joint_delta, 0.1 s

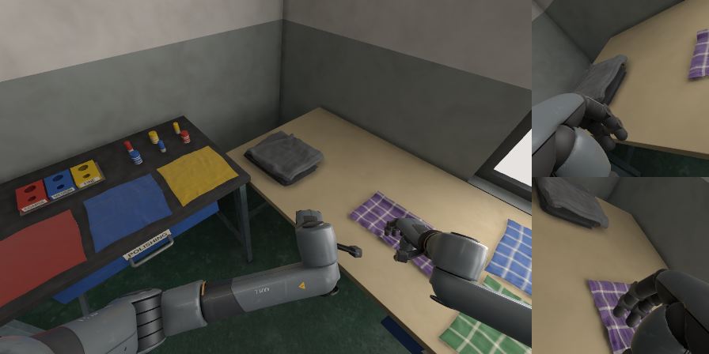R joints 3 79 -43 119 10 -39 74, 513 -323 891, 8 0 -100, 100 0 8, 54, tips 17 11 123, 27 82 125, 6 82 124, -16 82 121. L joints 28 10 -65 94 -11 -83 74, 516 -88 894, 8 0 -100, -100 0 -8, 55, tips 17 -11 124, 27 -82 124, 6 -82 125, -16 -83 121. Torso joints 745. Base. Head 5 45. Camera 153 6 1502, 69 6 -72, 9 -100 0

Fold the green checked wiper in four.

R496504503502499503502499t500501500i500501499m500500500r500500500 L500498499499498499501499t500500500i500500500m500500500r500500500 B494500442 E501500
